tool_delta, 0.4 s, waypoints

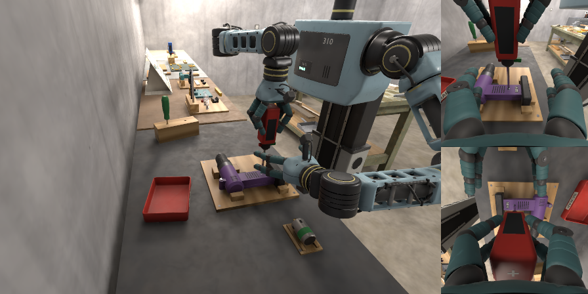R 137 269 592, -1 100 1, -96 -1 -28, 33, tips 19 -25 130, 19 24 130, -19 24 130, -19 -27 130. L 169 333 533, -24 24 94, 97 -1 24, 112, tips 19 66 131, 19 -66 131, -19 -66 131, -19 66 131. Base. Camera 489, 1 49 87, 100 -1 0

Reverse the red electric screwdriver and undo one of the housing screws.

R500503493500500500486t499527489i500461479m500461479r500540480 L486490514508507501500i500500500m500500500
